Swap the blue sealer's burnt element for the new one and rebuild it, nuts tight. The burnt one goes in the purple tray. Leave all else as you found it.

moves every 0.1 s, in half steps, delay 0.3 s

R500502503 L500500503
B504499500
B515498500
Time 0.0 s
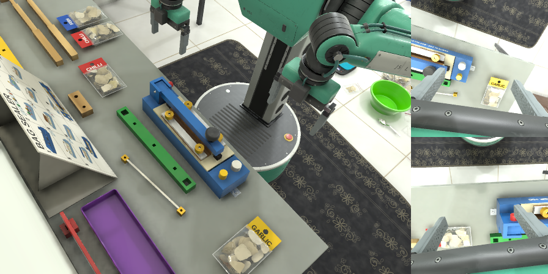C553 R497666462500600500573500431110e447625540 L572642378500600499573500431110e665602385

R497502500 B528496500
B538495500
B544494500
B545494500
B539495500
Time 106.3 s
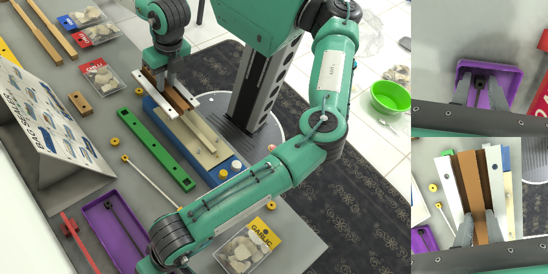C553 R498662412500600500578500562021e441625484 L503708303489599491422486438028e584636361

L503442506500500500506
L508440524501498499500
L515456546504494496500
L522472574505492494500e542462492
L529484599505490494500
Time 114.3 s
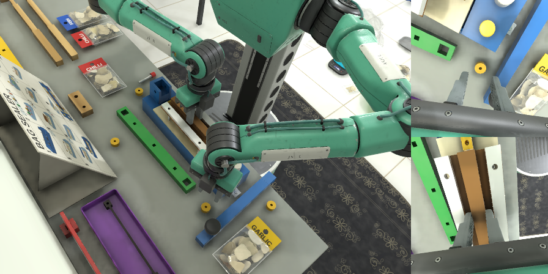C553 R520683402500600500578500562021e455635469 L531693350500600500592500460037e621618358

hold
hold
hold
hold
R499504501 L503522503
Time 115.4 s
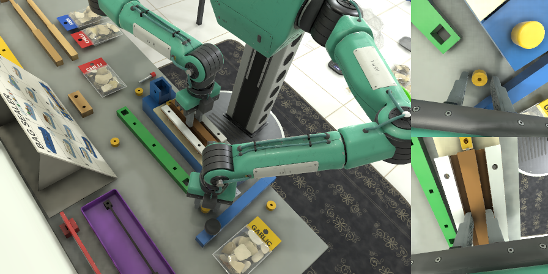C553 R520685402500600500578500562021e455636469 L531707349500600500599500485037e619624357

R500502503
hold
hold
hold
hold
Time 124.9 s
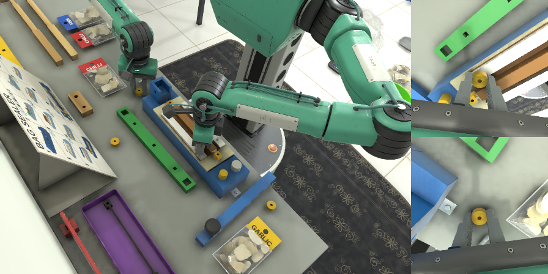C553 R476707447500600500400500505023e425649524 L524689384500600499512501599023e613621357

R500462503500480500500 L499500501500384500500e496488502
R500488503 L500502503499384501500
L500500503500384500500
L501500501500384500500e496494502
L501500501499384499500
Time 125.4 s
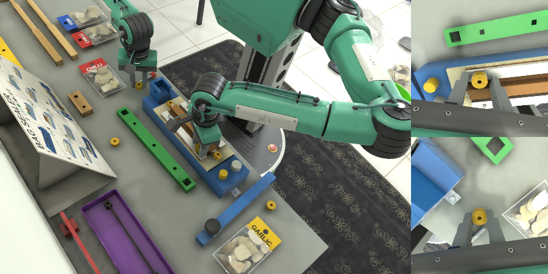C553 R476699447501600500400501491023e424645524 L524689384500600500436500577036e612620358

L500500503499384499500e493490502
L500502503499384499500
L501502501499384499500e500492500
L501502501500384500500
R501502501 L501500501500384500500e499490501
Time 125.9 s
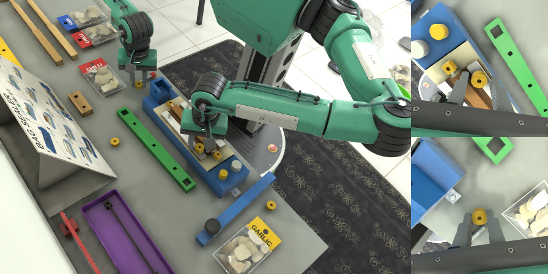C553 R476699447501600500400501492023e424645524 L524689384500600500401500487036e612619358

L501502501499384499500
L500500503499384499500e496490502
L500500503499384499500
L501500501499384499500e496490502
L501502501499384501500
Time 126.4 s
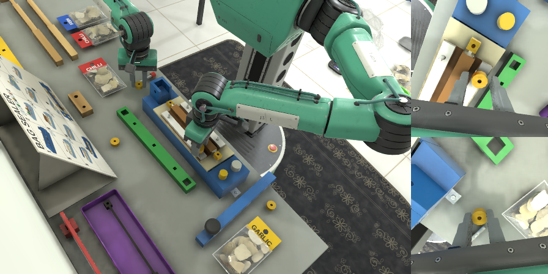C553 R476699447500600500400501492023e424645524 L524689384500600500468500405036e612617358

L501502501499382501500e499492501
L501502501500382500500
L500500500500384500500e494488503
L501502501499384499500
L500500503499384499500e496488502
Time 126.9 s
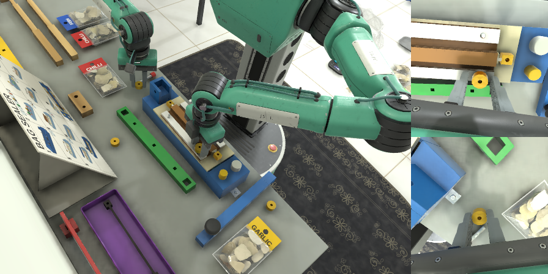C553 R476699447500600500400500492023e424645524 L524689384500600500572500430036e612615358

L500500503500384500500
L501500501500400500464
L503502500500484500500e499494501
L501502501499572501500
L500502500499610501500e497502500
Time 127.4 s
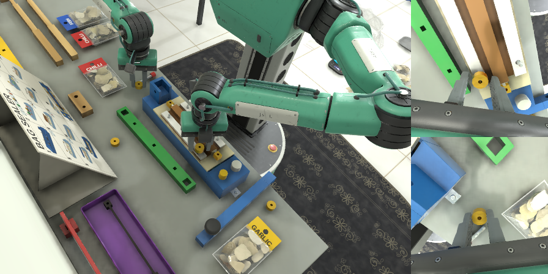C553 R476699447501600500400501492023e424645524 L524689384500600500592500539026e611614359

L500502500501616501500
L500502500501618501500
L500502500501618501500e500502500
L499502501501616501500
L499502501501616501500
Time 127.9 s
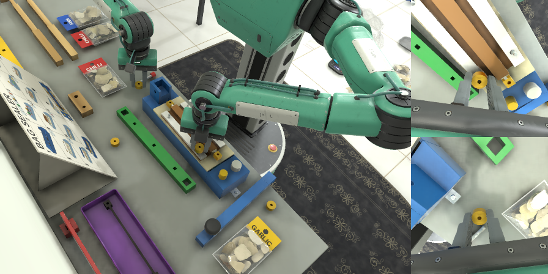C553 R476699447500600500400500492023e424645524 L524689384500600500592500461025e612615358

L499502501501618501500e501504499
L499502501501618501500
L499502501501618501500e500502500
L499502501503618503500
L497502503504616501500e501506499
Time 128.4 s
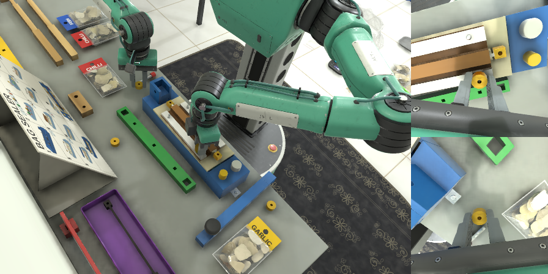C553 R476699447500600500400500492023e424645524 L524689384501600500505499400025e612617358

L499502504503616500500
L499502504501618501500e497500500
L499502504501618501500
L499502504501616501500
L500502503503616500500e497502500
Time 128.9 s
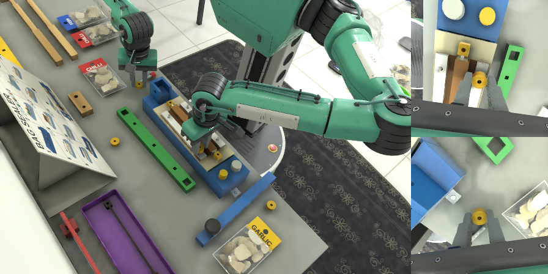C553 R476699447500600500400500492023e424645524 L524689384500600500412500452025e612618358

L500502503503618500500
L500502503500618500500e494500500
L502502504501616501500
L502502504501616501500e500502500
L502502504501618501500
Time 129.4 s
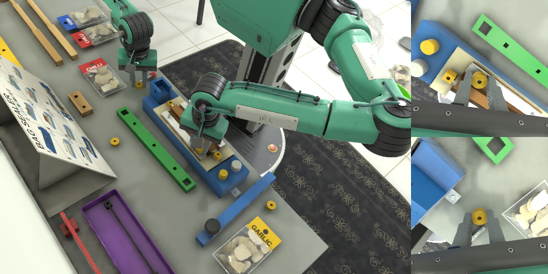C553 R476699447501600500400501492023e424645524 L524689384501600500419500559025e612619358

L500502503501610501500e497502500
L501502501501566501500
L501502501501522501500
hold
hold
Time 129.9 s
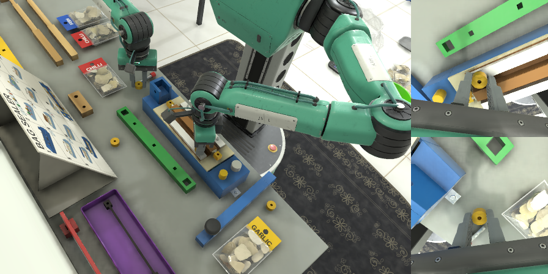C553 R476699447500600500400500492023e424645524 L524689384500600499510501600025e612620358

L501502501501450499512
L501502501501400499500e500494500
L501502501500384500500
L500500503499384501500e496492502
L500500503500384500500
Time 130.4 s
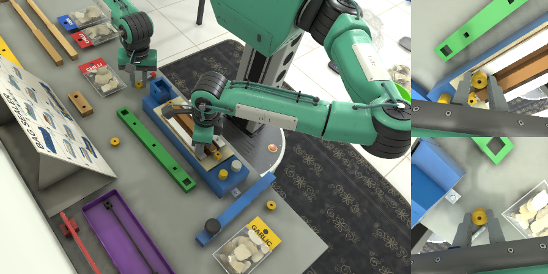C553 R476699447501600500400501492023e424645524 L524689384501600500487500599037e612620358

L501500501500384500500e496494502
L501500501499384499500
L501500501499384499500e496490502
L500502503499384499500
L500502503500382500500e496492502
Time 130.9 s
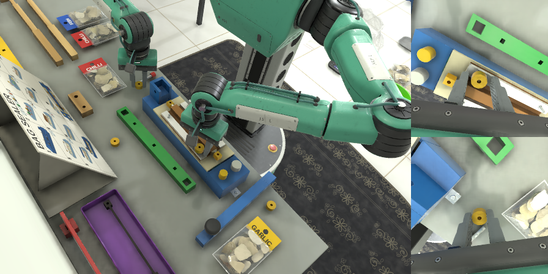C553 R476699447501600500400501492023e424645524 L524689384500600500405500532037e612619358

L501502501500382500500
L501500501499384499500e496490502
L501500501499384499500
L501500501499384499500e496490502
L501502501499384499500
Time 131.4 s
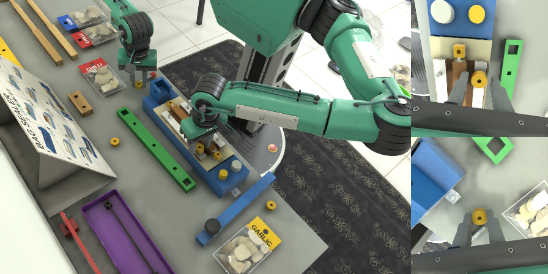C553 R476699447501600500400501492023e424645524 L524689384500600501430500429037e612618358

L500502503497384500500e496490502
L501502501499384501500
L501500501500382500500e499490501
L501500501500382500500
L499500501500384500500
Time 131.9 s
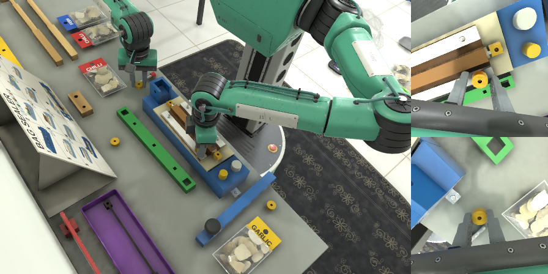C553 R476699447501600500400501492023e424645524 L524690384500600500533500406037e612616358

L501502501500384500500e494488503
L501502501499384499500
L500500503499384499500
L501500501500400500463e499492501
L501502501500482500500
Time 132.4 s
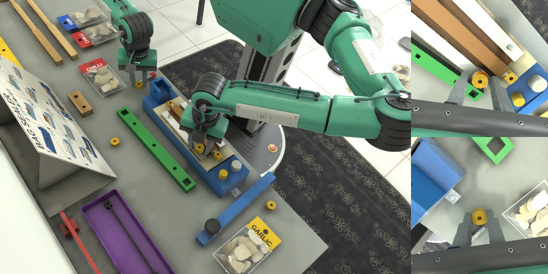C553 R476699447501600500400501492023e424645524 L524689384500600500599500489037e611614359

L501502501500570500500
L500502503501610501500e497504500
L500502503501618501500
L500502503501618501500e501506499
L500502503501616501500
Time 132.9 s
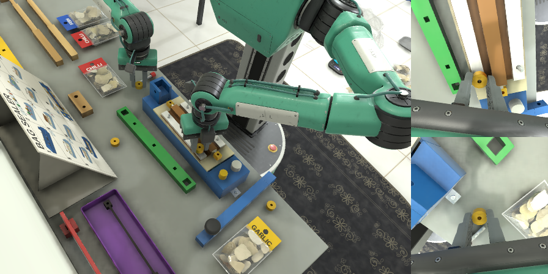C553 R476699447500600500400500492023e424645524 L524689384500600500600500505023e611614358

L500502503501616501500e500502500
L500502503501618501500
L500502503501618501500e504504498
L500502503501616501500
L500502503501616501500e497504500
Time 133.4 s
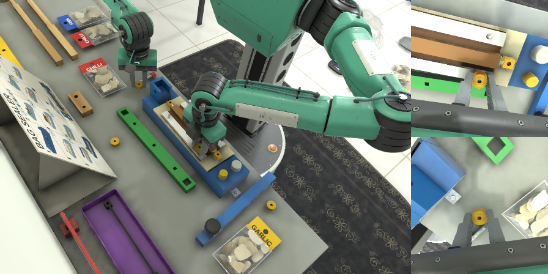C553 R476699447501600500400501492023e424645524 L524689384501600500547499412023e612616358

L500502503503616500500
L500502503503616500500e497504500
L500502503503618500500
L500502503503618500500e497504500
L500502503503616500500
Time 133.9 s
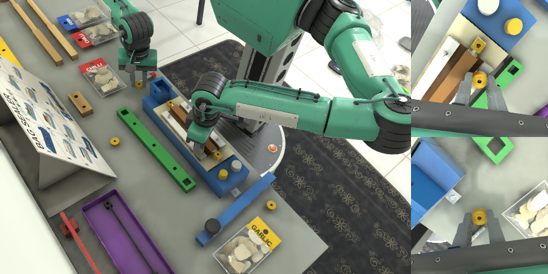C553 R476699447500600500400500492023e424645524 L524689384500600499442499419023e612618358

L500502503503616500500e497502500
L500502503503618500500
L500502503500618500500e494502500
L500502503500616500500
L500502503501616501500e497504500
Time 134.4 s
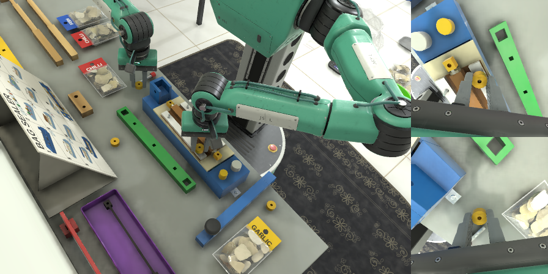C553 R476699447500600500400501492023e424645524 L524689384500600500402500518023e612619358

L500502503503616500500
L500502503503616500500e497500500
L500502503501608501500
L500502503501568501500
L500502503501524501500
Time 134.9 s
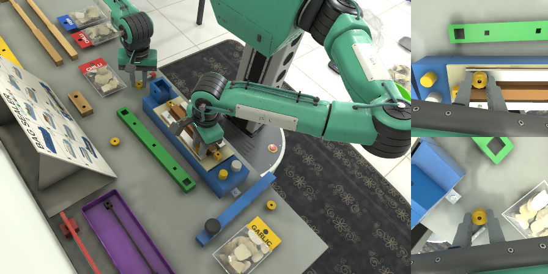C553 R476699447500600500400500492023e424645524 L524690384501600500473500596023e612620358

hold
hold
L500502503501452501513e499492501
L500502503500402500500
L501502501500386500500
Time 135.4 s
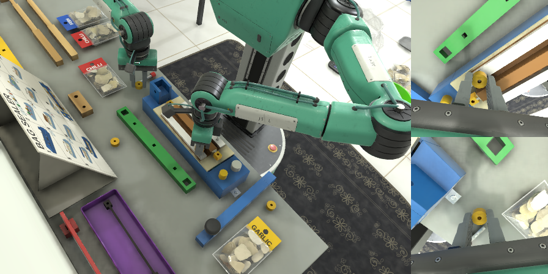C553 R476699447501600500400501492023e424645524 L524690384500600499514501599023e612621357

L501500501500386500500e500496500
L501500501500386500500
L501500501499388499500e496488502
L501502501499388499500
L500500503497386500500
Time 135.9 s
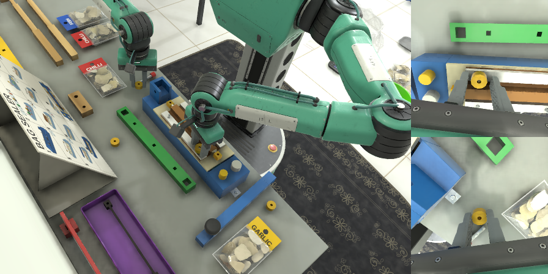C553 R476699447500600500400501492023e424645524 L524690384500600500430500572036e612620358

L501500501500386500500e499492501
L501500501500386500500
L501502501499386499500e493490502
L501502501499386499500
L499500501500386500500
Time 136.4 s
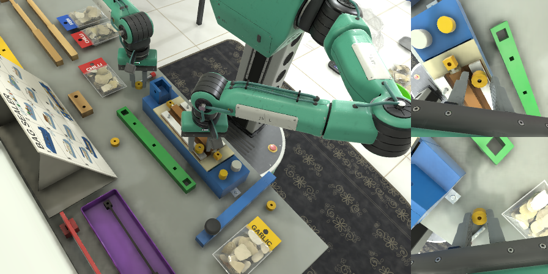C553 R476699447501600500400501492023e424645524 L524689384500600501404500471036e612619358

L500502503500388500500e499490501
L501502501499388499500
L501500501499386499500
L501500501499386499500e496488502
L501502501499386499500
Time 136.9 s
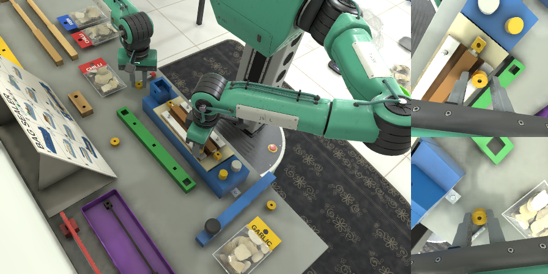C553 R476699447501600500400501492023e424645524 L524690384500600501481501402036e612617358

L500500503499386501500
L501502501499386501500e499494501
L501502501500388500500
L501500501500388500500e494488503
L501500501499386499500
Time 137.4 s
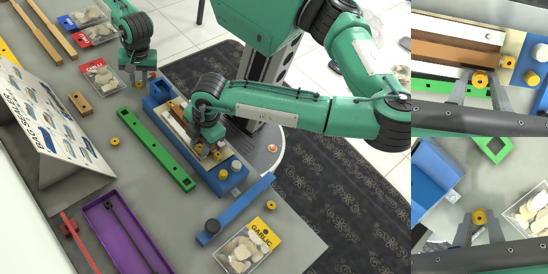C553 R476699447501600500400501492023e424645524 L524690384500600500579500438036e612615358

L500500503499402499464
L501502501500480500500e500498500
L501502501501564501500
L500502500501602501500e500500500
L500502500501608501500
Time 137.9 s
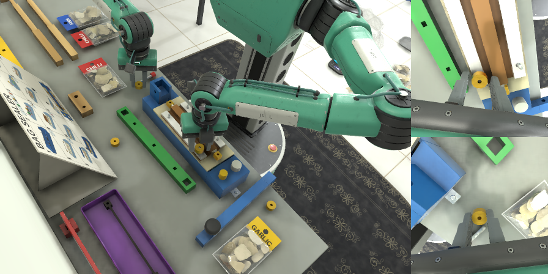C553 R476699447501600500400501492023e424645524 L524690384500600500596500527025e611614358

L500502500499608501500
L500502500500608503500e500502500
L500502500501608501500
L499502501501608501500
L499502501501608501500e500500500
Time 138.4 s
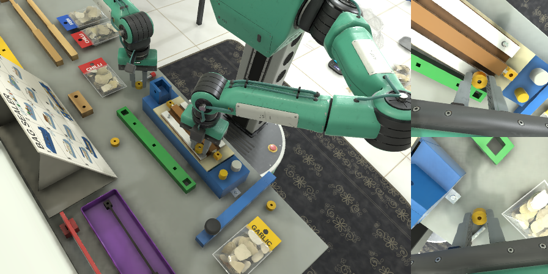C553 R476699447501600500400501492023e424645524 L524690384500600500578500437025e612616358

L499502501501608501500
L499502501501608501500
L499502501501608501500e501506499
L500502503501608501500
L500502503501608501500e500500500
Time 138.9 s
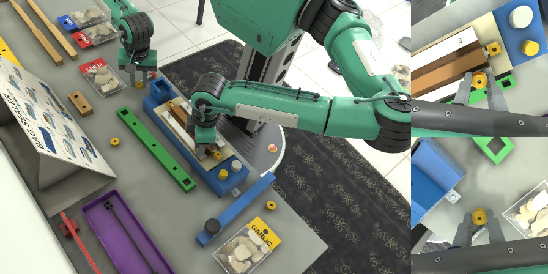C553 R476699447501600500400501492023e424645524 L524690384501600500485500401024e612617358

L500502503503608500500
L500502503503608500500
L500502503503610500500e497502500
L501502501500608500500
L500502503499608501500e497500500
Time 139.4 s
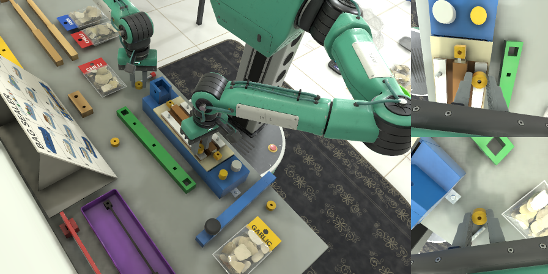C553 R476699447501600500400501492023e424645524 L524690384500600500407500462024e612619358

L500502503501610501500
L501502501501612501500e496498502
L501502501501614501500
L500502503500614500500
L500502503500606500500e499504499
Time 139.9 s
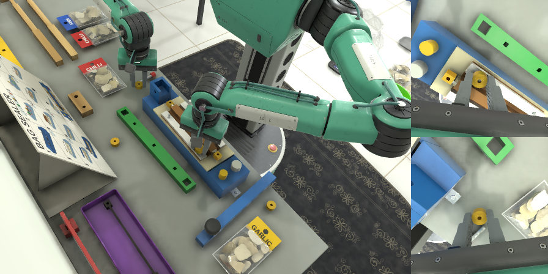C553 R476699447500600500400500492023e424645524 L524690384500600500419500558023e612619358

L500502503500566500500
L500502503500524500500
hold
hold
L500500503501534501500
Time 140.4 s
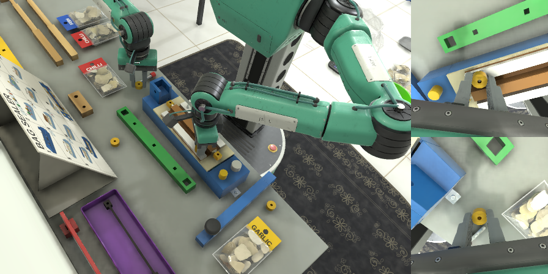C553 R476699447500600500400501492023e424645524 L524690384501600500485500599023e612621358

L500500503501558501500e503496500
L501502501500542500500
L501502501500516500500
hold
hold
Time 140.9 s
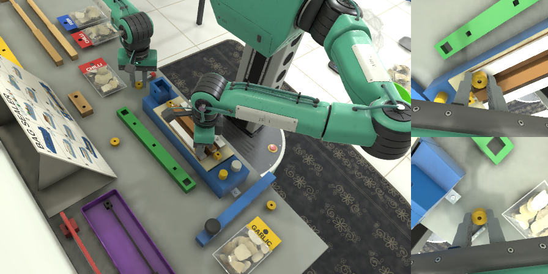C553 R476699447501600500400501492023e424645524 L524690384500600500510500600025e612621358

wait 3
L503502500
hold
hold
R501478501 L503502500500502500512
R503454500500498500500
R508436494499492501500
R519428488500484500500 L501500501
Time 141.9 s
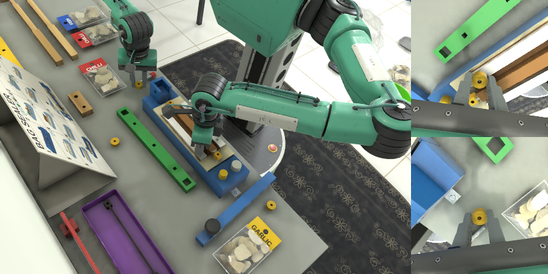C553 R476699447501600500400501492023e424645524 L524690384500600500513500599025e613621358

R547428470500478500500e513452436 L500486503
R577440451501474501500 L503470500500496500500
R596462439501470501500 L522466488500472500500e526478502
R604484433500470500500 L544466475500446500500e548476503
R607504433499472499500 L562478467500430500500e571488505
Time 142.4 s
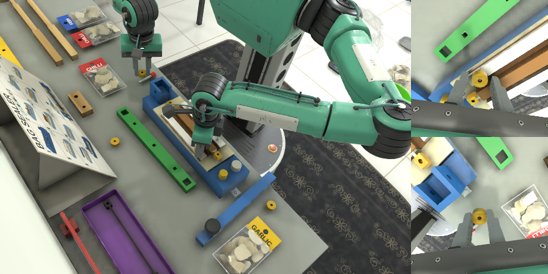C553 R484681442500600500402500478023e427634510 L524688384500600500513500599037e613620358

R600516437499474499500 L570488459499422499500e578496509
R576528453499478499500 L574492457499418499500
R545536471499484499500 L574496457499418499500
R519526491497492500500 L573498458499418499500
R503510500 L573502458500418500500
